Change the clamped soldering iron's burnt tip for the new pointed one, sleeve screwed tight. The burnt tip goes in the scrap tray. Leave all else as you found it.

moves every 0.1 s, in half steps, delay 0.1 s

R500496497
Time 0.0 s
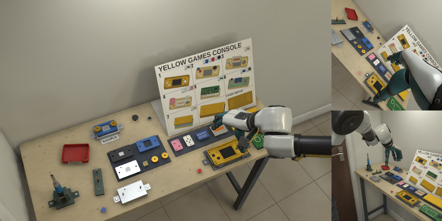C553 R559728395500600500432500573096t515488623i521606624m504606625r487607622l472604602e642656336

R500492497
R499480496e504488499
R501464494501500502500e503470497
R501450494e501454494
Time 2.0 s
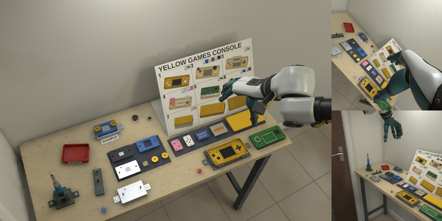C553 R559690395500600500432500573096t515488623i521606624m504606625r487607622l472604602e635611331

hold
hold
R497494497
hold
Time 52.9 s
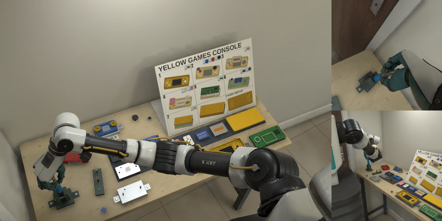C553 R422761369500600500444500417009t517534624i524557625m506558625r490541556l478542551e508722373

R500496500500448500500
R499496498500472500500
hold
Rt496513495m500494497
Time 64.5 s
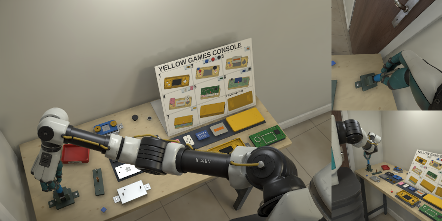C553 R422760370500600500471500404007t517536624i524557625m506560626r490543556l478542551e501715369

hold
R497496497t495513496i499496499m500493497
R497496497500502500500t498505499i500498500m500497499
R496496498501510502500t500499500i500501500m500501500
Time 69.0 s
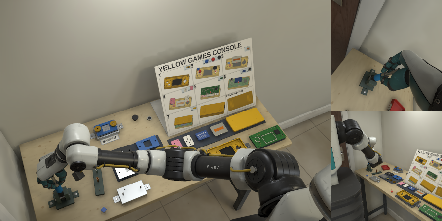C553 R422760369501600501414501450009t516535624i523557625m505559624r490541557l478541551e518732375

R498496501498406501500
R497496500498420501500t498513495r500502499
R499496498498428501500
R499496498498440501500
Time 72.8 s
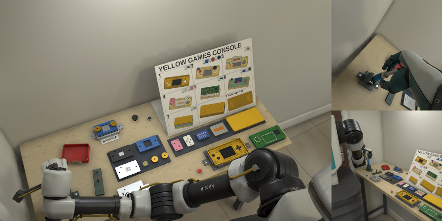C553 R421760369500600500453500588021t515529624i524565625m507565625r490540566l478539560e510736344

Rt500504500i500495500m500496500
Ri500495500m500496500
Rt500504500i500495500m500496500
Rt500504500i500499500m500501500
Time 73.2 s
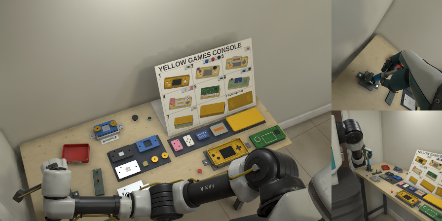C553 R421760369500600500453500588013t515533624i524559626m507561625r490540566l478539560e510736344

Rt500503499i499498499m500499499
Rt501508497i499495498m499495498r500501498l501500498
Rt502513495i498492497m499492497r500500497l501500497
R503496500500474500500t502514495i498492497m499492497r500500497
R503496500500430500500i498492497r500500497l501500497
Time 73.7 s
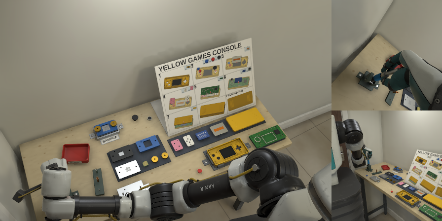C553 R421760369501600500448501585009t515535624i524558625m506559625r490540563l479539557e511736345

R503496500500400503500r500500497
R503496500500388503500t500514496r500500497l500500498
R503496500500388500500r500500497l500500498
R502496499500386500500
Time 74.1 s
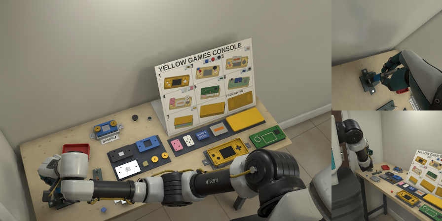C553 R422760369501600500404500529009t516535624i523558625m505558624r490540560l479539554e520740361

R502496499498388501500t499514495r500501498l500501498
R502496499498390501500
R502496499498392501500
R500496500498396501500i499493498r499501498l500501498
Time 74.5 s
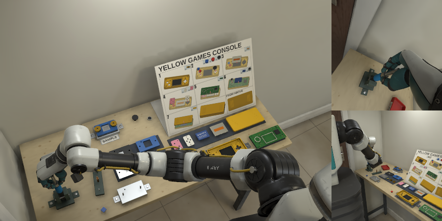C553 R422760369500600501411501455008t516535624i523558625m505558624r490541558l479540553e519733375

R500494500497402500500
R499496498497416500500
R499496498500428500500t499514495r500502499l500501500
R499496498500436500500
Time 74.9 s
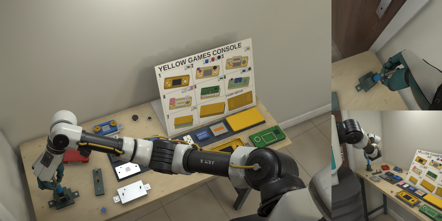C553 R422760370500600500452500412008t516535624i524558625m505558624r490542556l478541551e507721373

R500494497500454500500
hold
Rt497513495i498492497m501496498
R502496496500500500500
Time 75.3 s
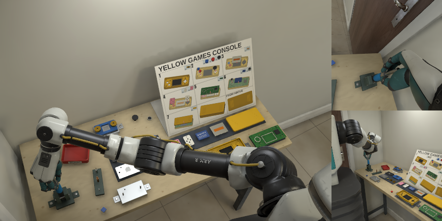C553 R422760370500600500470500404008t516535624i524558625m506558624r490543556l478542551e501714369

hold
R503496497
hold
hold
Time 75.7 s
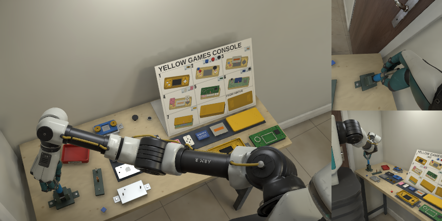C553 R422760370500600500471500404009t514535624i524557625m507559624r490543556l478542551e501714369

hold
R500496497500504500500t499510497i499495499m500496499
R500496497500512500500t500503500i500499500m500499500
R500496497500534500500t500499500i500501500m500501500
R500496497500556500500t500497500i500504500m500503500
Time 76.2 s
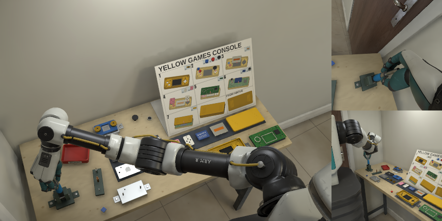C553 R422760369500600500465500406010t514534624i524558626m507560625r490543556l478542551e504718371

R502496499500572500500t500495500i500507500m500506500
R503496497500584500500t500493499i500509499m500506500r500499502l500500503
R505496496500594500500t500495500i500506500r500498506l501498505
R503496495500600500500m500502500r500498505l501497504
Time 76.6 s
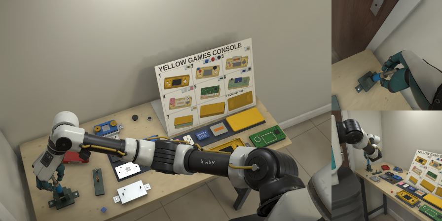C553 R421760370501600500423501436024t514527624i524566625m507566625r490542557l478542553e516730376

R503496495498604501500r500497504l501498504
R502498496500606500500t501500500r500498503l500499504
R502498496501610502500r500499503l500500503
R502498496502612499500
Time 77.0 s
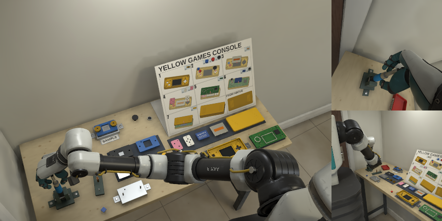C553 R422760369500600499400500503027t515526624i524568625m507567625r490539563l478539558e521740365

R502496496502610499500r500500502
R500496497502610499500r500501501
R500498497502610499500r500501501
R502496496502584499500r500501501
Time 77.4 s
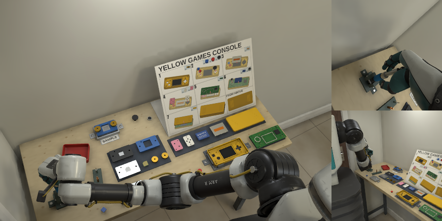C553 R421760369499600499430500572027t515526624i524568625m507567625r490540565l478539559e513738348

R503496497503542497500
R504496499
R504496499502502499500
hold
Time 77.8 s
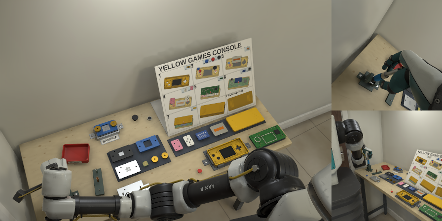C553 R421760369500600500453500588027t515526624i524568625m507567625r490540566l478539559e510736344

hold
Rt500504501i499494500m500496501
hold
Rt500505500i500494500m500495500
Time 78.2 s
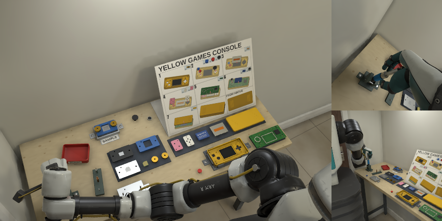C553 R421760369500600500453500588023t515528625i524565626m507565626r490540566l478539559e510736344

Rt500506500i500494500m500494500
Rt500506500i500494500m500494500
Rt500505500i500494500m500500499
Rt500502499i500498499m499497498
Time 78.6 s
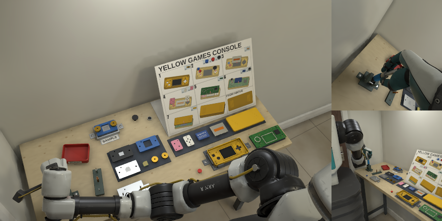C553 R421760369500600500453500588012t515533625i524558626m507561627r490540566l478539559e510736344

Rt500508497i499496498m499494497r500500499l501500499
Rt501512495i498494497m499492497r500500497l501500497
Rt501511497m500493498
R503496497500490500500r500500497l501500497
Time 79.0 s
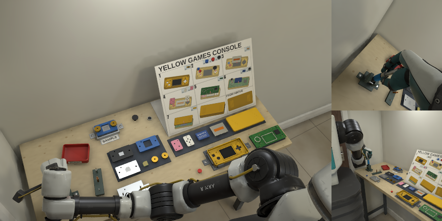C553 R421760369500600500453500588009t515535624i524558625m506560625r490540563l479539557e510736344

R504496499500454500500r500500497l501500498
R503496500500416500500l500500498
R503496500500394500500r500500497l500500498
R503496500498390501500t500512496i499493498l500500498
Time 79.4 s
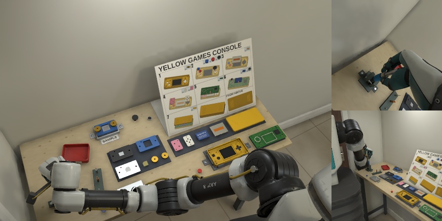C553 R421760369501600500418500557009t516534625i523558625m506559625r490540560l479539554e517740353

R503496500498390501500t500514495m500493497r500501497l500501498
R503496500498392501500t500516494i499492497l500501498
R502496499500390500500
R502496499498392501500r499501499l500501499
